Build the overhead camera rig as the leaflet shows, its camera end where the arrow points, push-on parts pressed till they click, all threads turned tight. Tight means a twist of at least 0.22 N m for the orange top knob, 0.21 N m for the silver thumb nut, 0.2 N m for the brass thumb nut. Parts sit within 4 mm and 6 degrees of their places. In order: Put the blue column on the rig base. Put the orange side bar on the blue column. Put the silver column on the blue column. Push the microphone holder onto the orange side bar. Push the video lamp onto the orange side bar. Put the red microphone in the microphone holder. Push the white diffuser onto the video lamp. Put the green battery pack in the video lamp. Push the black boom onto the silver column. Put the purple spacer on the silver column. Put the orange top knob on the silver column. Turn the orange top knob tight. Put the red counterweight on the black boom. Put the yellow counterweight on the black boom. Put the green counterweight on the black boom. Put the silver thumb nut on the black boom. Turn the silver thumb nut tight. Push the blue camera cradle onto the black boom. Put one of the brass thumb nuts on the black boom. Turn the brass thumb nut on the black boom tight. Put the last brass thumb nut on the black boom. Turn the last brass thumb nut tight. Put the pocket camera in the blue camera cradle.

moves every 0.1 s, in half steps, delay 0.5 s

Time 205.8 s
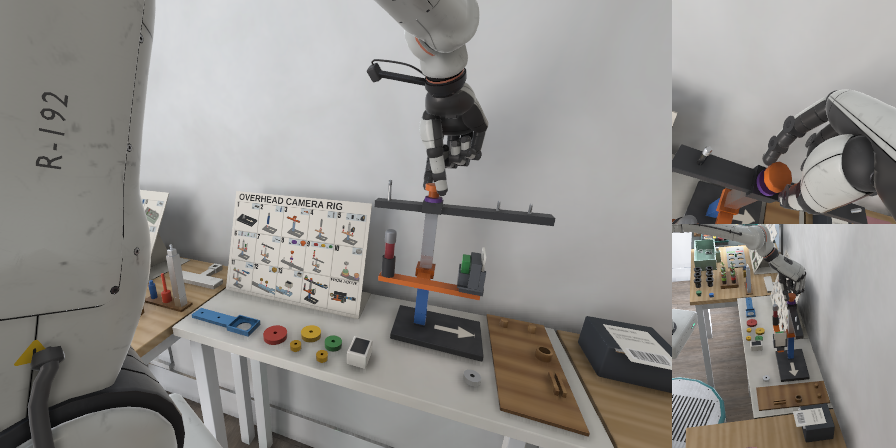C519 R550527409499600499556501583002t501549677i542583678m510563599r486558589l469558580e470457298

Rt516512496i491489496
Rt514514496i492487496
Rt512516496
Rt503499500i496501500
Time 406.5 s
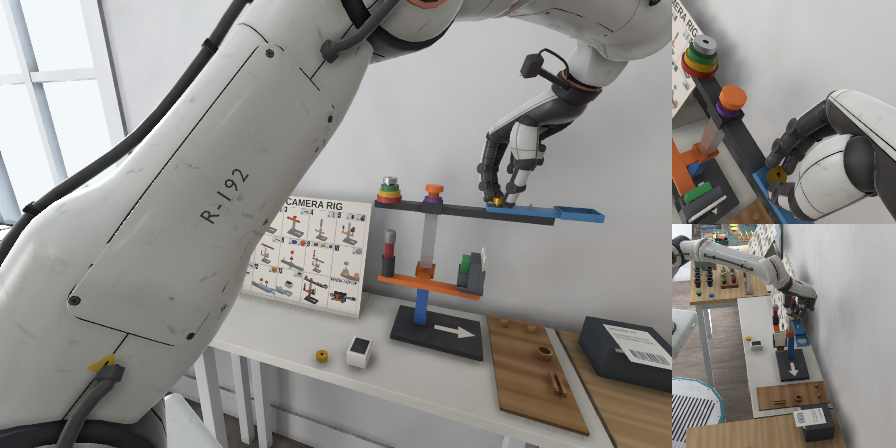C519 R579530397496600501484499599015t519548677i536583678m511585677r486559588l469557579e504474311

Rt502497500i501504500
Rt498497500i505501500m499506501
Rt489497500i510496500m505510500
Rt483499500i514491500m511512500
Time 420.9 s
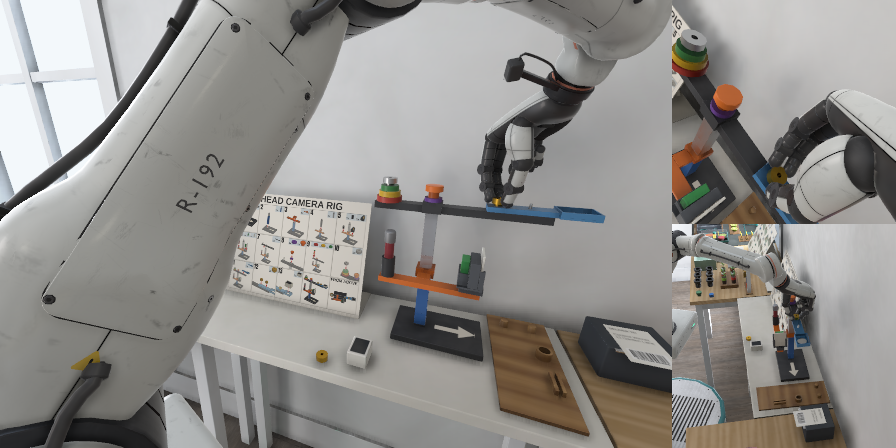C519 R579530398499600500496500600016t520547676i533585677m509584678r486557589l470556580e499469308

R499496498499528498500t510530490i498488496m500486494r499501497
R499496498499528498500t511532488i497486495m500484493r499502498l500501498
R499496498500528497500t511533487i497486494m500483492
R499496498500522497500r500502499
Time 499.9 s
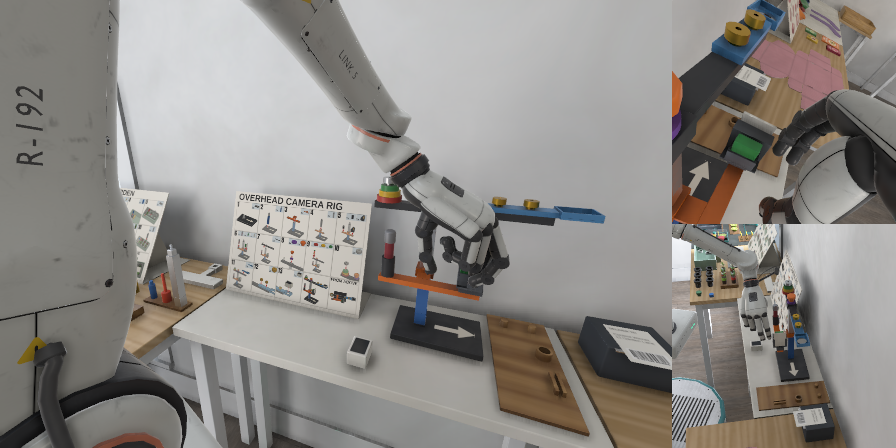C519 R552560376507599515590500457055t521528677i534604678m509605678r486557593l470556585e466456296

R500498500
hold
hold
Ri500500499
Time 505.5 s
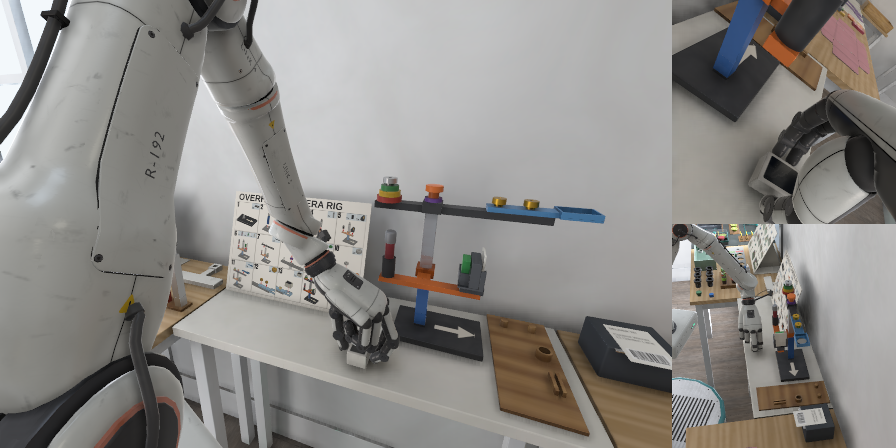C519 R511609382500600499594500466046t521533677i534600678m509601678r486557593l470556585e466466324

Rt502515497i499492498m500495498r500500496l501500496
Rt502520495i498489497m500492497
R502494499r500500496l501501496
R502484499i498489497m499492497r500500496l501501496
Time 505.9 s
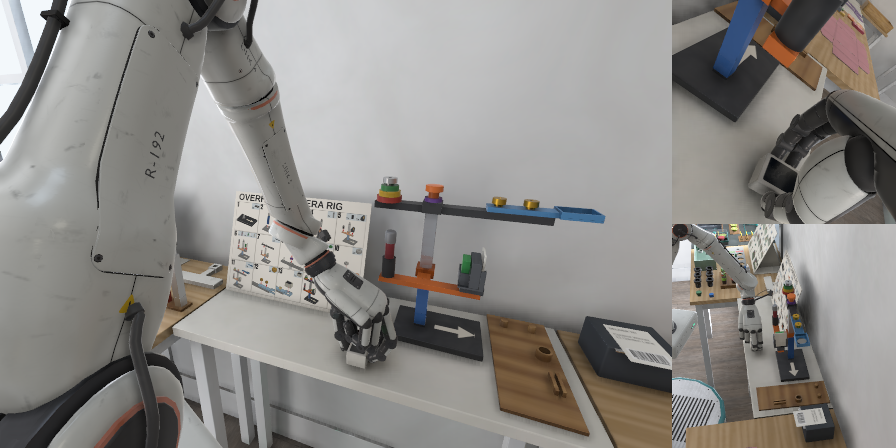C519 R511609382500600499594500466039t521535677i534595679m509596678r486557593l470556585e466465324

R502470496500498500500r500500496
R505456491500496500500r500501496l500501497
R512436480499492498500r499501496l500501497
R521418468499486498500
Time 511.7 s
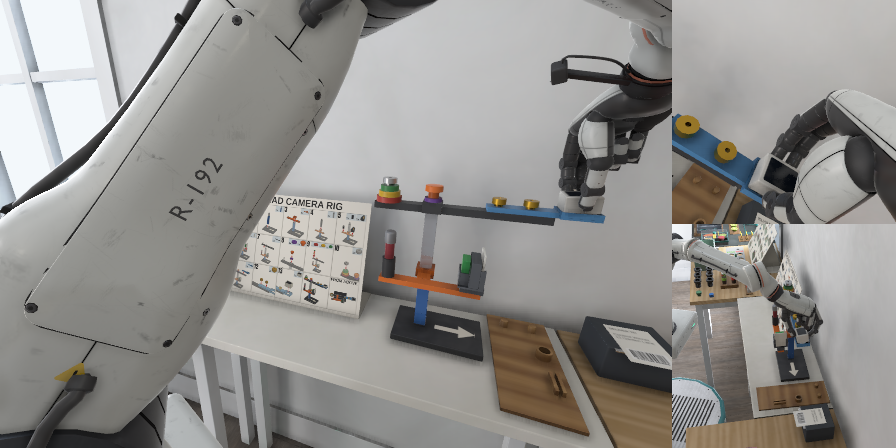C519 R609527386508599507536491593037t520536676i533594678m509595677r485561579l468559572e503470304

R500504500497500505500
R500502500
R497502500
R497504500
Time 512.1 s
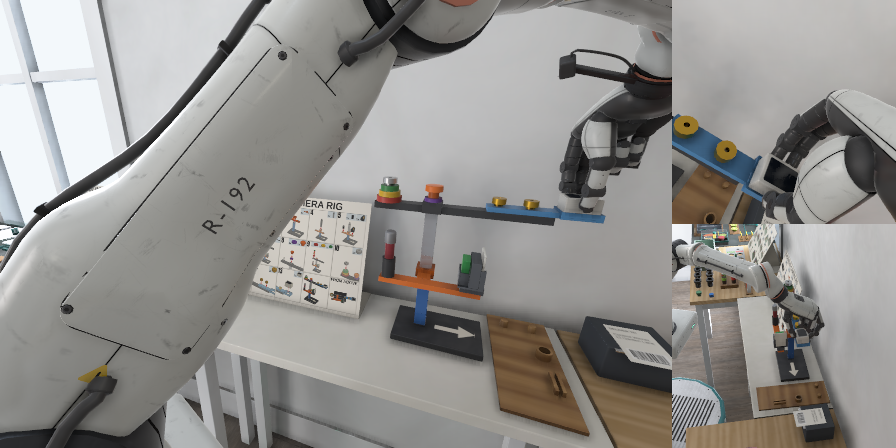C519 R609528387502600503537497593037t520536676i533594678m508595677r485561579l468559572e508475307

R497504500
R499506498
R499498498
hold
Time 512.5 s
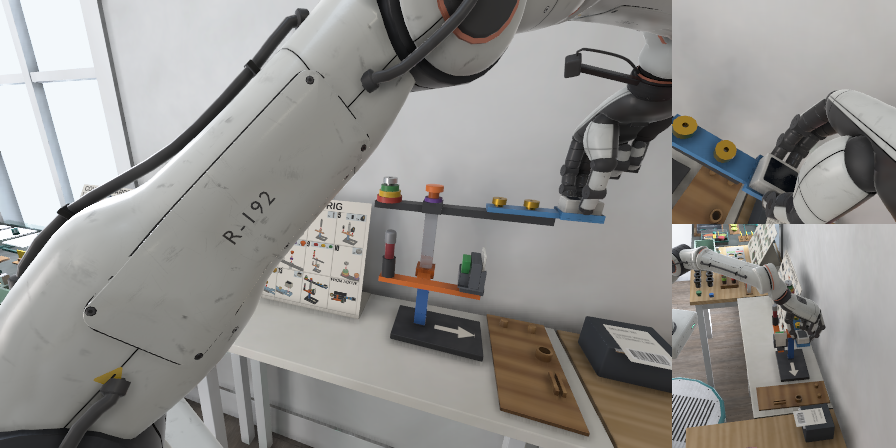C519 R610530387497600500537501593037t520536676i533594678m508595677r485561579l468559572e512479309

hold
hold
hold
hold
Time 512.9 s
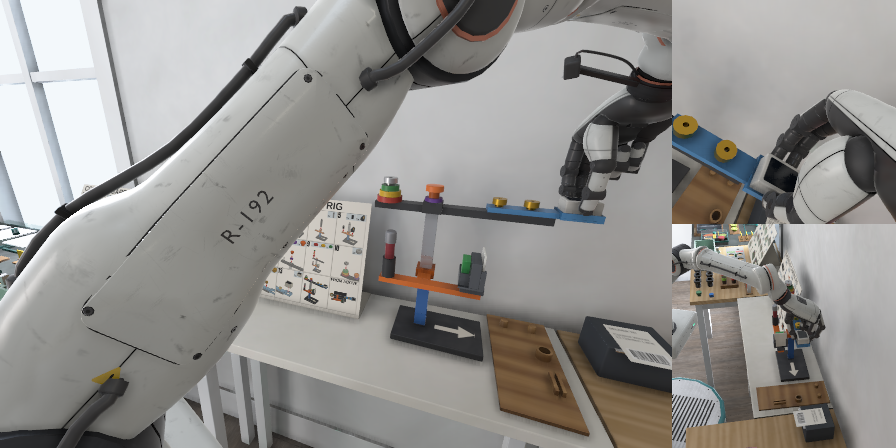C519 R610530387497600500537501593037t520536676i533593678m508595677r485561579l468559572e512479309

Rt501515497i499491498m500494499
R496500498t500506499i500497499m500498499
Rt500499500i500501500m500501500
R497496500t500499500
R499490498t500498500i500502500m500502500
R499484498t500498500i500502500m500502500
R496472495t500496500i500506500m500505500r500499501l500499501
R495464491t501491500i500511500m500510500r500498506l501498505
R490456477t501493500r500498505l501498504
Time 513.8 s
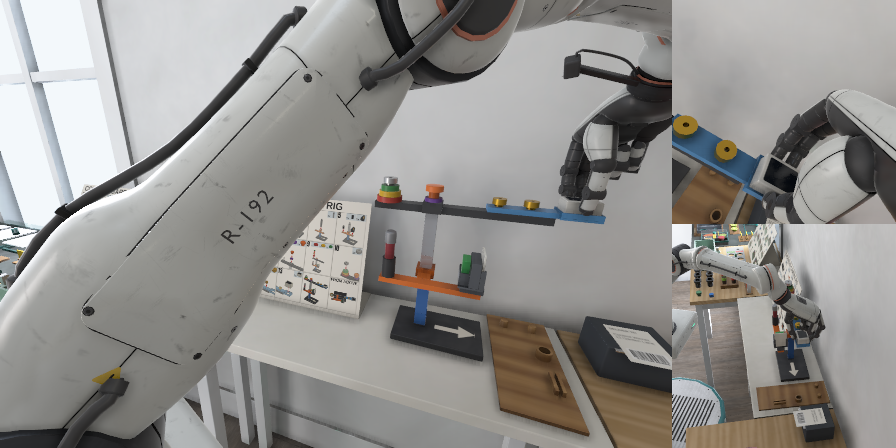C519 R610530387497600500537501593039t520535677i534594678m509596677r485561579l468559572e512479308

R486452463r500498509l501498508
R479460440l501499505
R472472425r500500505l501500504
R469484415r500500503l501500502
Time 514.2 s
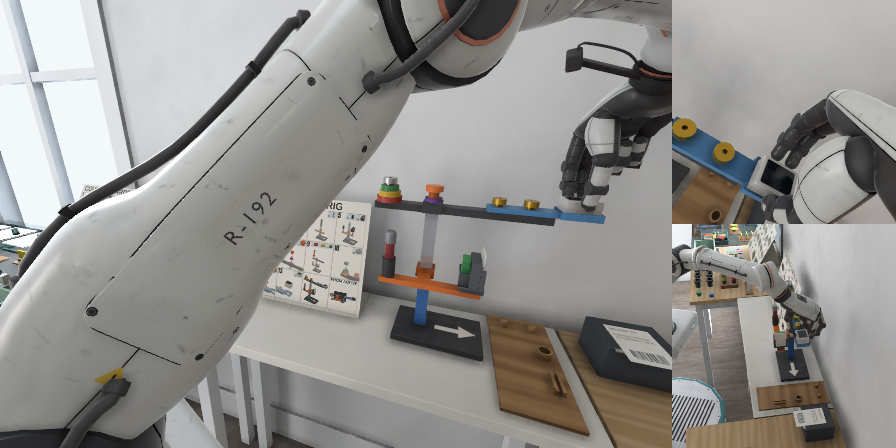C519 R610527387497600500537501593044t520532677i534598678m509598677r485561579l468559572e512479309

R470494417r500500503l501500502
R476504430r500500503l501500502
R480506445r500499502l501500502
R485504461
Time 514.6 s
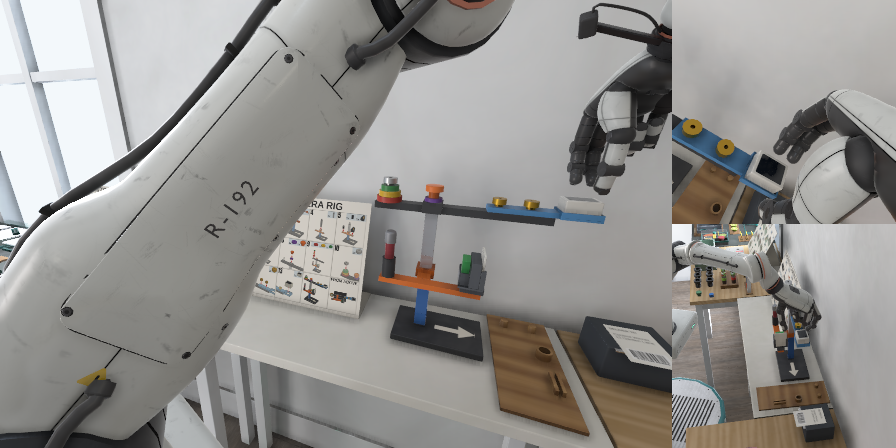C519 R607518379498600500537501593060t521526677i534607678m509607678r486558589l469556580e509474305

R490502475l500499501
R495502487
R496500495
hold
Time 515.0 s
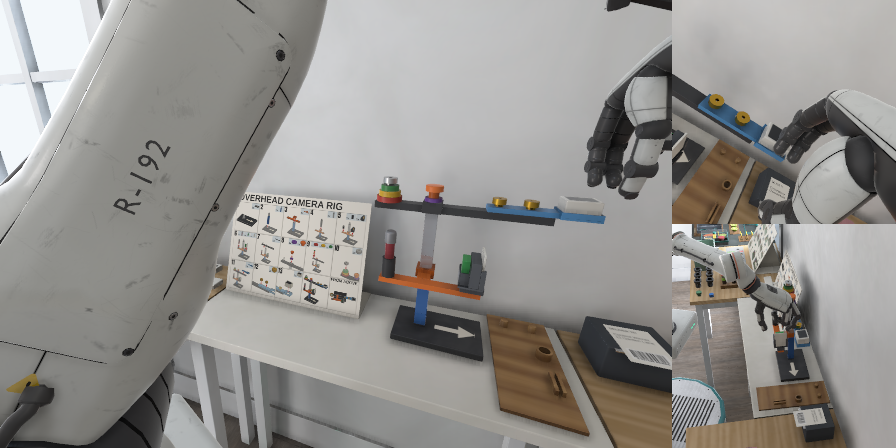C519 R602516364498600501537500593061t521525677i534607678m509607678r486558592l469556583e498466296

hold
hold
hold
hold
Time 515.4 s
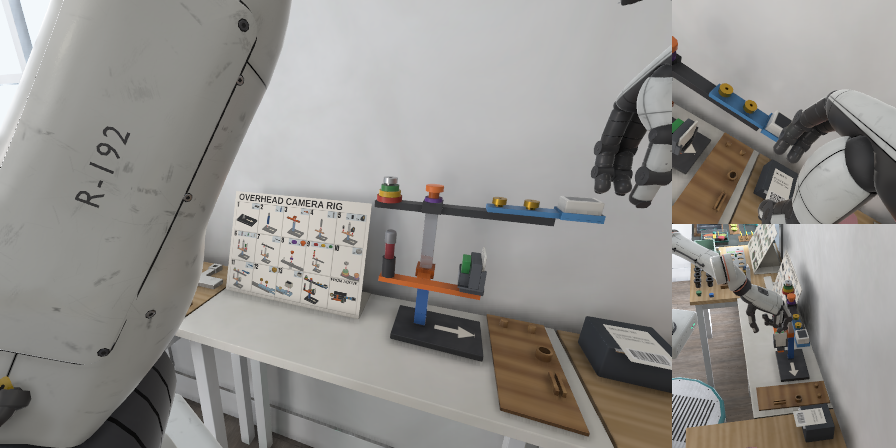C519 R600517356498600501537500593061t521525677i534607678m509607678r486557594l470555584e495464293

hold
hold
hold
hold
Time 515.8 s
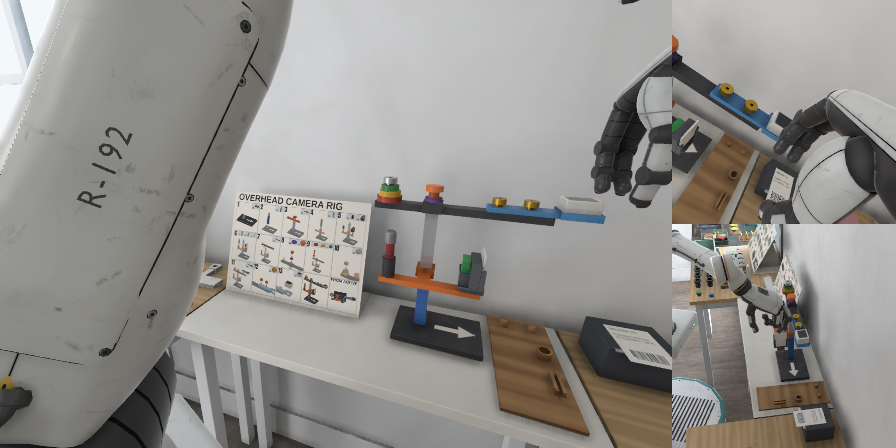C519 R600517356497600500537501593061t521525677i534607678m509607678r486557594l469555585e495464293

hold
hold
hold
hold
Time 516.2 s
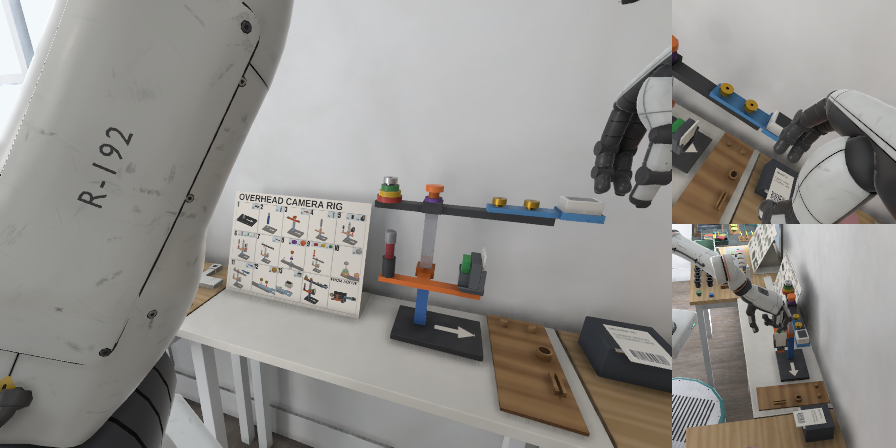C519 R600517356497600500537501593061t521525677i534607678m509607678r486557594l469555585e495464293

hold
hold
hold
hold
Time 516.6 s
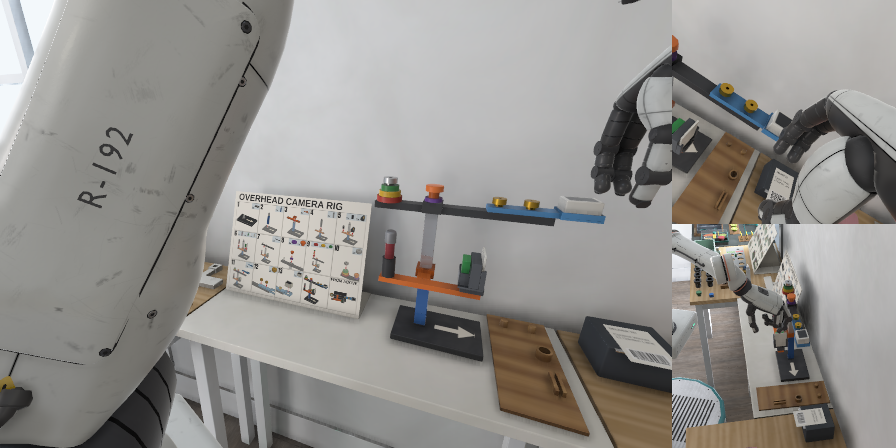C519 R600517356497600500537501593061t521525677i534607678m509607678r486557594l469555585e495464293

done
